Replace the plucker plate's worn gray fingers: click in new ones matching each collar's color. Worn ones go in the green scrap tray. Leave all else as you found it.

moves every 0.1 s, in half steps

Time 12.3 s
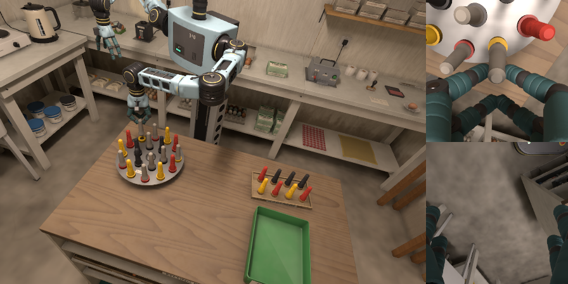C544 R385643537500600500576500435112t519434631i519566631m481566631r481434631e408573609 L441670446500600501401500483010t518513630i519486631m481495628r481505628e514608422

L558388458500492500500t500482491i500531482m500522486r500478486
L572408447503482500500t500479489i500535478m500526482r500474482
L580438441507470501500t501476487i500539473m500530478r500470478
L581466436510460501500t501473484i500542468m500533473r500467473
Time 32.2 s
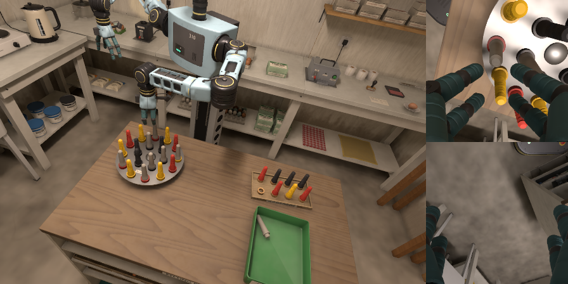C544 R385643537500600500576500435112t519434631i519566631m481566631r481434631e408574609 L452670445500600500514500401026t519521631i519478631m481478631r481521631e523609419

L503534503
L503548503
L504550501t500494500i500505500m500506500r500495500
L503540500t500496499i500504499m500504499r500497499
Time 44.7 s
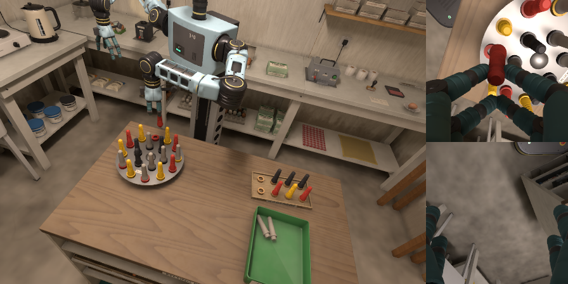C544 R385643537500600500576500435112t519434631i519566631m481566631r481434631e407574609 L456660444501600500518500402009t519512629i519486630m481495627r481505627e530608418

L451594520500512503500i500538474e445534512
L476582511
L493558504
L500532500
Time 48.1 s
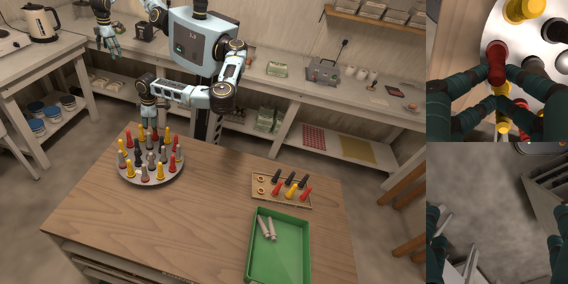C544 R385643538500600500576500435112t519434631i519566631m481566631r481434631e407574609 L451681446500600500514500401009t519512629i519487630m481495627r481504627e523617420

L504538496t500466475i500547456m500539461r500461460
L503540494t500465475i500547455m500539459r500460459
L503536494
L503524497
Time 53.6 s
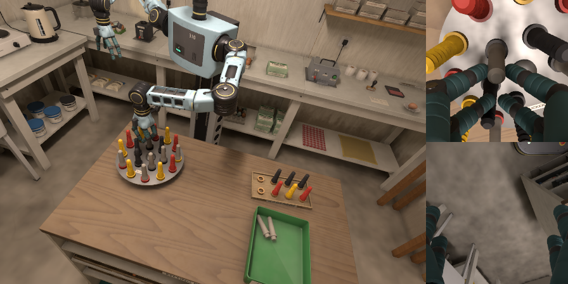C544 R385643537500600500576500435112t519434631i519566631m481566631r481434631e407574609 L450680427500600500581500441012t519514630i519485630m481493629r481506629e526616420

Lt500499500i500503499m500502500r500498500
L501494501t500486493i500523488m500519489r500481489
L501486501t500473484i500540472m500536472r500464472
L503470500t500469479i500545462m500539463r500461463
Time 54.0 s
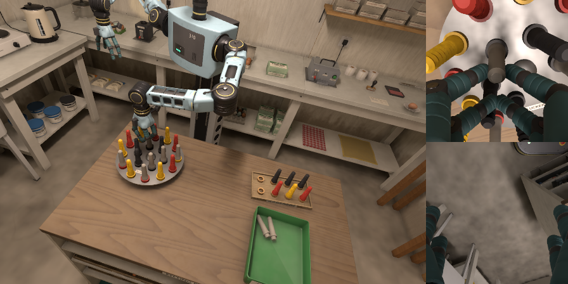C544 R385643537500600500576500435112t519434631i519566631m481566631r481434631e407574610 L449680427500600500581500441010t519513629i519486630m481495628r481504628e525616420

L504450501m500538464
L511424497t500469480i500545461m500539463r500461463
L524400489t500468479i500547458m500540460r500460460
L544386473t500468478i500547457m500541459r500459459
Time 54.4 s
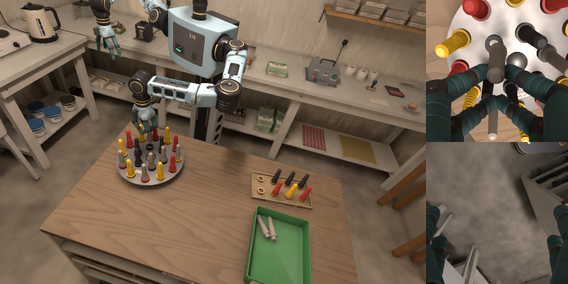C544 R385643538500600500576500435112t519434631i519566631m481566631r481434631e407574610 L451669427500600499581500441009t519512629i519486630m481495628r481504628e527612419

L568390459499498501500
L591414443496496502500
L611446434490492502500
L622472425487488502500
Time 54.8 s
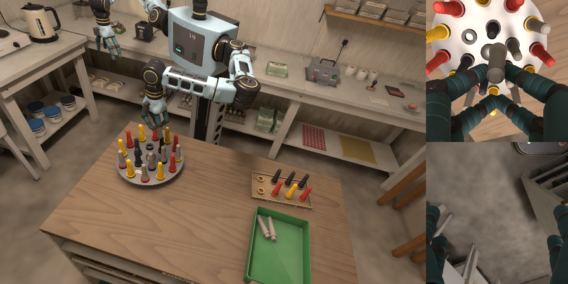C544 R385643537500600500576500435112t519434631i519566631m481566631r481434631e407574610 L466653417498600496583500444009t519512629i519486630m481495628r481504628e541606418

L626486423483484503500
L629496423480480504500
L630504425479480505500
L629512426477478504500
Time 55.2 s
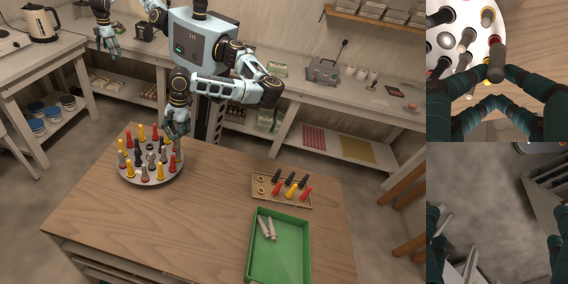C544 R385643537500600500576500435112t519434631i519566631m481566631r481434631e407574609 L484652405496599487587497451009t519512629i519486630m481495628r481504628e562606422

L628518425476478505500
L626522426476476505500
L626524426473476505500
L626524429473476505500
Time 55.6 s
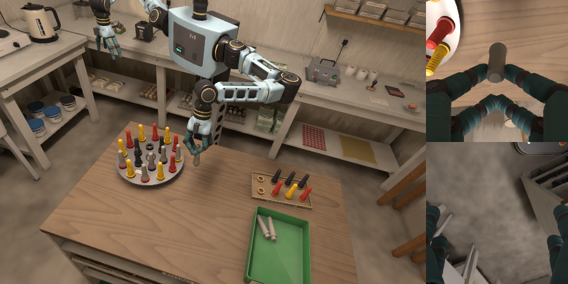C544 R385643537500600500576500435112t519434631i519566631m481566631r481434631e407574609 L507656390495596471594495466009t519512629i519486630m481495628r481504628e579605432

L626524429472476507500
L625526430472476507500
L625528430472476507500e555492565
Re501494499 L623528429473476505500e546496559
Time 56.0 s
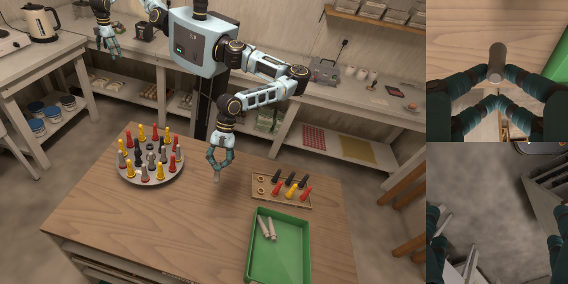C544 R385643537500600500576500435112t519434631i519566631m481566631r481434631e407574609 L527661378496590456598494480009t519512629i519486630m481495628r481504628e591603443

L623530429475476507500
L625532428475476507500
L626534429476476508500
L623532429478478506500t500469479i500547456r500460459
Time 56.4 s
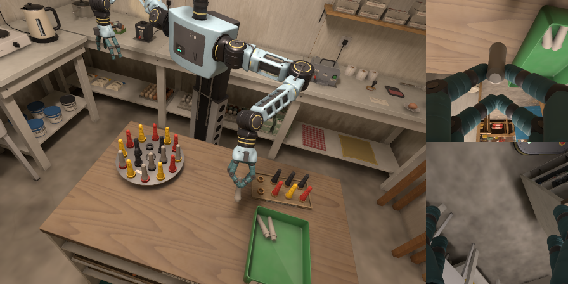C544 R385643537500600500576500435112t519434631i519566631m481566631r481434631e407573609 L545665367499584446600496492009t519512629i519486630m481495628r481504628e597602451

L623534429479480505500
L621536429480482504500
L621542429482484505500
L621546429486488503500
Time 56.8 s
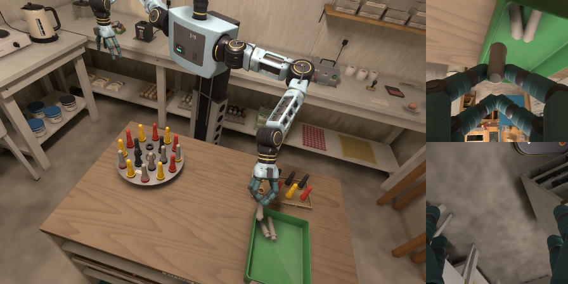C544 R385643537500600500576500435112t519434631i519566631m481566631r481434631e407573609 L565671354502577437600499503009t519512629i519486630m481495628r481504628e597602452

L618552429490490502500
L609556432
L600560437t499470481i500546459m500540462r500461462
L578560452497498500500t500484492i500527485m500523485r500477485
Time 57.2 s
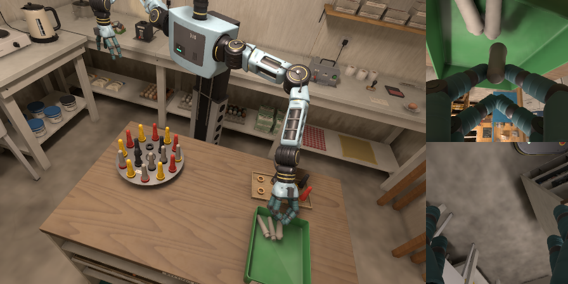C544 R385642537500600500576500435112t519434631i519566631m481566631r481434631e407573609 L585682342504575434600500507009t518512629i519486630m481495628r481504628e593604446

L548556469t501500500i500499500m500499500r500501500
L522540485t501502500i500498500m500498500r500502500
L507522496t500504500i500496500m500496500r500504500
L501508501499500499500t499507501i500495500m500490501r500511501
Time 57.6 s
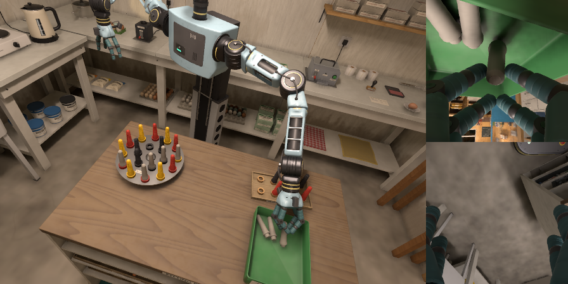C544 R385643537500600500576500435112t519434631i519566631m481566631r481434631e407573609 L590689339504575434600501507017t519516629i519482631m481491629r481508629e589607440

Lt499509501i500494500m500489501r500512501
Lt500504502i500497501m500490502r500511502
Lt500501501i500499500m500494501
Lm500496501r500504501
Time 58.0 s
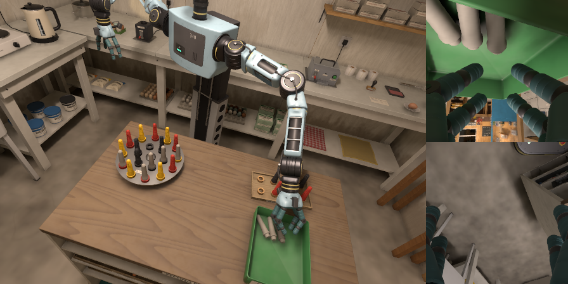C544 R385643537500600500576500435112t519434631i519566631m481566631r481434631e407573609 L590689338504574433600500507027t519522631i519478631m481480631r481520631e588607440

hold
L497498503
hold
L497498503
hold
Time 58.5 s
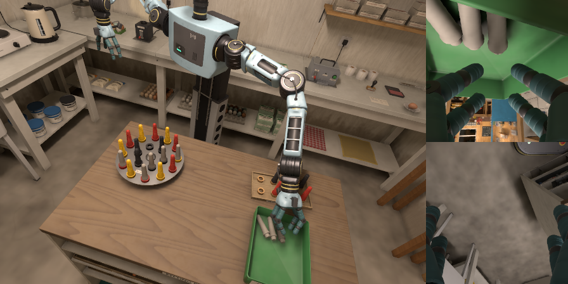C544 R385643537500600500576500435112t519434631i519566631m481566631r481434631e407573609 L589689339504574433600500507026t519522631i519479631m481479631r481521631e588607440

hold
hold
L500474508
L501450517503500500500
L505436548511500502500e544478555
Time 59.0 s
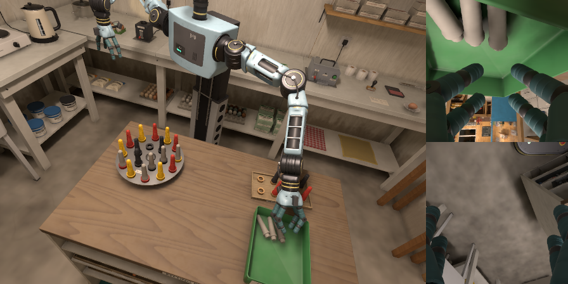C544 R385643537500600500576500435112t519434631i519566631m481566631r481434631e407573609 L589687339504574433600500507026t519522631i519479631m481479631r481521631e590606442

L508438579521500503500e552476573
L509450602533500503500e548480575
L510460610538500503500
L508472609544502503500
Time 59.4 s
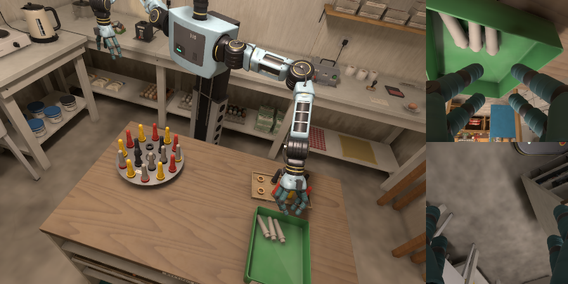C544 R386642537500600500576500435112t519434631i519566631m481566631r481434631e407573609 L591678351504582443600500508026t519522631i519479631m481479631r481521631e598602454

L508478603545502504500
L508484600547502505500
L509490599547500505500
L509496602548500504500
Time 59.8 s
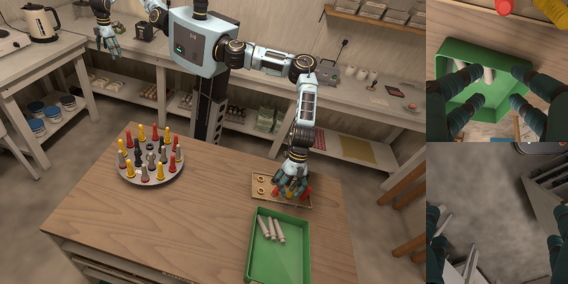C544 R385643537500600500576500435112t519434631i519566631m481566631r481434631e407573609 L592675368502594465600500507026t519522631i519479631m481479631r481521631e601599460

L509500607548500504500
L509504607543500504500e509494528
L508508603537500504500e510494531
L506512585527500503500
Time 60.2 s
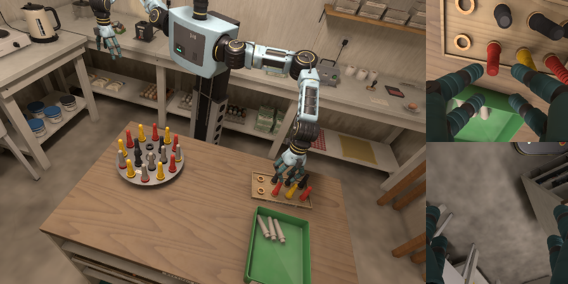C544 R385643537500600500576500435112t519434631i519566631m481566631r481434631e407573609 L594675388501600491600500508026t519522631i519479631m481479631r481521631e603597465

L505514565520500502500
L504510539
hold
hold
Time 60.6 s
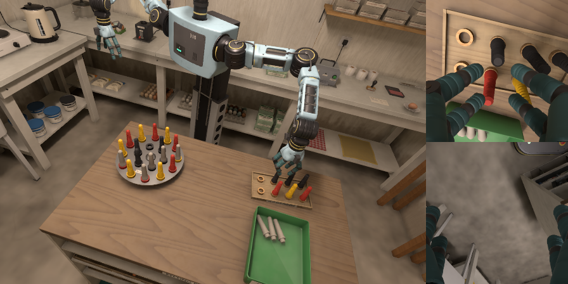C544 R385642537500600500576500435112t519434631i519566631m481566631r481434631e407573609 L595677396500600499600500508026t519522631i519479631m481479631r481521631e603596468

hold
hold
L501516501
L501534501
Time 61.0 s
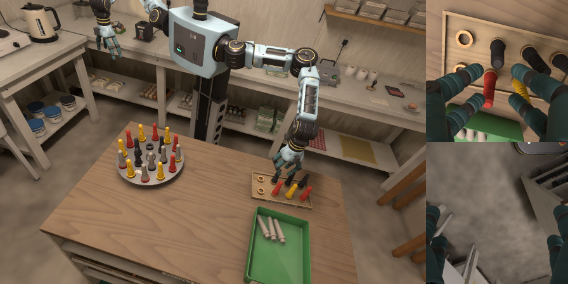C544 R385642537500600500576500435112t519434631i519566631m481566631r481434631e407573609 L595679396500600500600500508026t519522631i519479631m481479631r481521631e603596468

L501546501
L501548501t500494500i500505500m500505500r500495500
L500538503t500496499i500504499m500503499r500497499
L500526503t500489496i500517494m500517494r500483494
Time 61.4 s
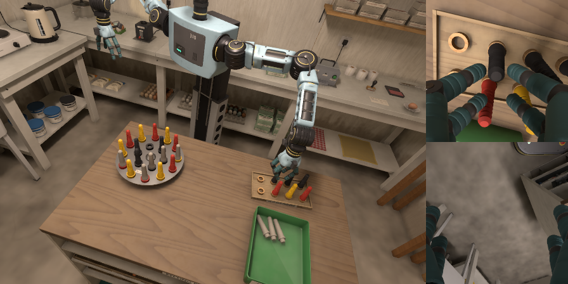C544 R385642537500600500576500435112t519434631i519566631m481566631r481434631e407573609 L595686396500600500600500508018t519517630i519482630m481482630r481518630e602597465

Lt500496500i500504500m500504500r500496500
Lt500503502i500496502m500501502r500499502
Lm500499503r500501503
Lm500502501r500498501
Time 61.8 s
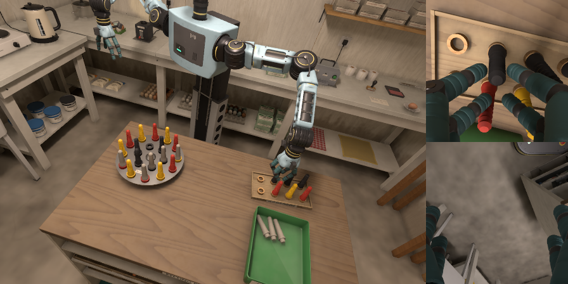C544 R385643537500600500576500435112t519434631i519566631m481566631r481434631e407573609 L595687396500600500600500508019t519518631i519482631m481487631r481513631e602598464

L500500500t500490496i500513495m500511495r500489495
Lt500479491i500529486m500525486r500475486
Lt500498501i500500501m500499501r500501501
L499494501t500493497i500513495m500509496r500491496
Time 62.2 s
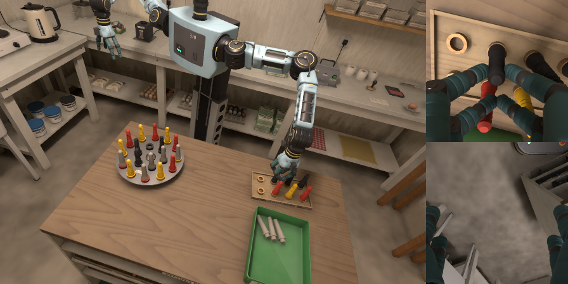C544 R385642537500600500576500435112t519434631i519566631m481566631r481434631e407573609 L595687396500600500600500508013t519514631i519485631m481493629r481507629e602598464

L499470501t500483491i500528485m500523486r500477486
L494446503500502500500t500475485i500538474m500533475r500468475e505492518
L466428510500504500500i500537475m500531476r500469476e507488525
L433424517500506500500t500477487m500531476r500469476e505488524
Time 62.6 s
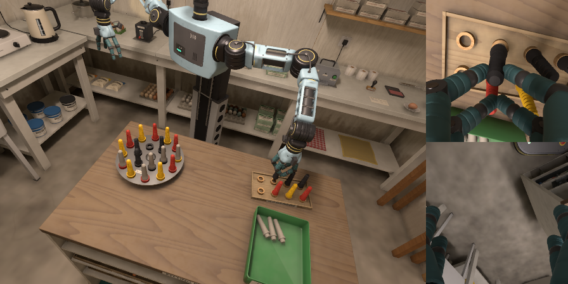C544 R386642537500600500576500435112t519434631i519566631m481566631r481434631e407573609 L593679397500600500600500506009t519512629i519486630m481495628r481505628e603596467

L399434523501510501500e503490517
L379448527503512500500
L368458527501514501500
L364464529500516500500
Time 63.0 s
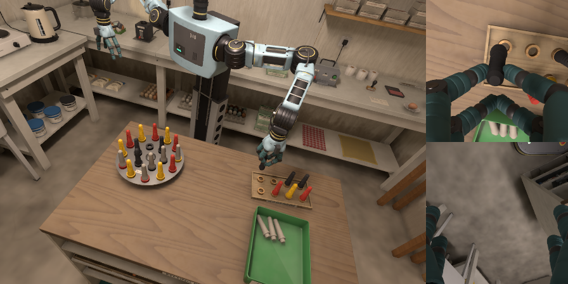C544 R385643537500600500576500435112t519434631i519566631m481566631r481434631e407573609 L573670401500600500600500500009t519512629i519486630m481495628r481505628e603595468

L362466530501518501500
L364468532501520501500e489510459
L364468532501522501500e486516451
L362470530501522501500e481520441
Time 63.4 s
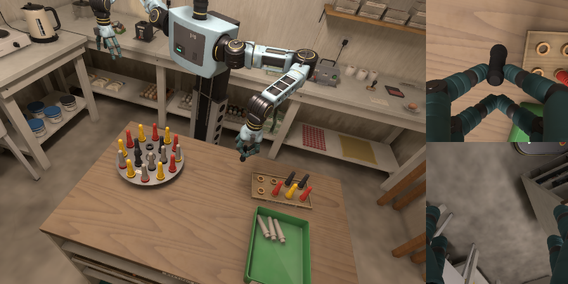C544 R385643537500600500576500435112t519434631i519566631m481566631r481434631e407573609 L554665405500600500599500490009t519512629i519486630m481495628r481505628e601595463

L362470530501522501500e472526427
L362470530500522503500
L362470530500524503500
L364472532500524503500t500478488i500537474
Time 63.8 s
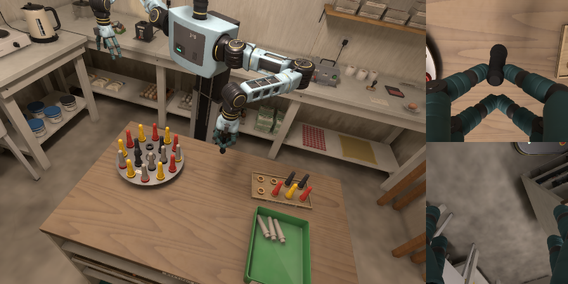C544 R385643537500600500576500435112t519434631i519566631m481566631r481434631e407573609 L528660410500600500597500476009t519512629i519486630m481495628r481505628e596599450

L364474532501524501500
L364474532500524500500
L364476532499524501500
L364476532499522501500
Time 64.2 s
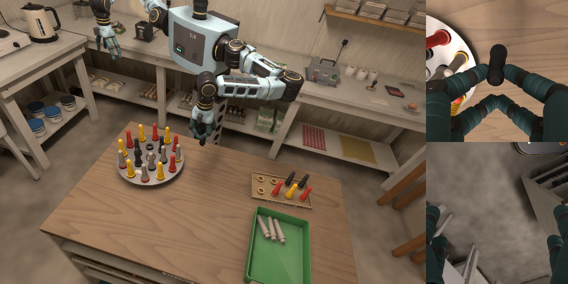C544 R385643537500600500576500435112t519434631i519566631m481566631r481434631e407573609 L505656415501600500593499462009t519512629i519486630m481495628r481505628e582605434

L364478532500522503500
L364480535500522503500
L362484533500522503500
L362490533500520503500
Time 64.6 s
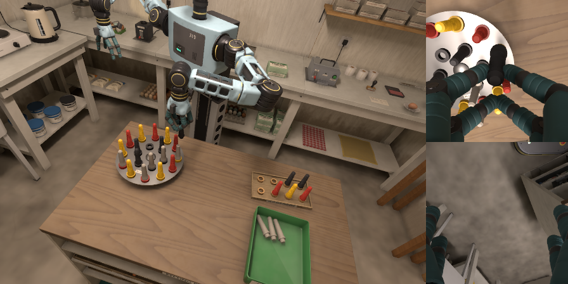C544 R385643537500600500576500435112t519434631i519566631m481566631r481434631e407573609 L485653420500600500588500453009t519512629i519486630m481495628r481505628e561609422

L364496532499518501500
L365506533499516501500e362506481
L374530530499514501500
L388556527499512501500
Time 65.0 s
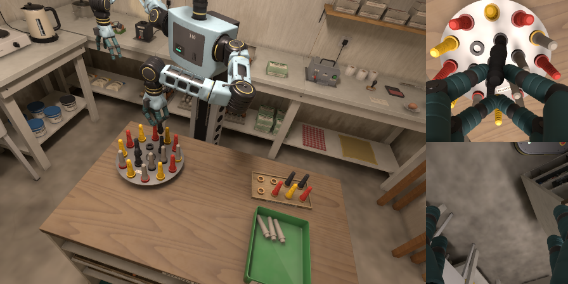C544 R385643537500600500576500435112t519434631i519566631m481566631r481434631e408573609 L460655426501600500583499444009t519512629i519486630m481495628r481505628e538611418

L412582522500510503500
L437594515
L465588508
L486570503
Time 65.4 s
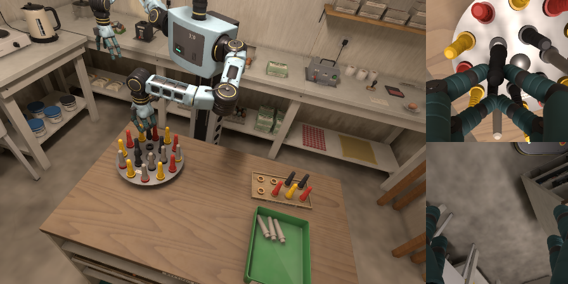C544 R385643537500600500576500435112t519434631i519566631m481566631r481434631e408573609 L449669429500600500581500441009t519512629i519486630m481495628r481505628e526617420

L500544500
hold
L504506498
hold
hold
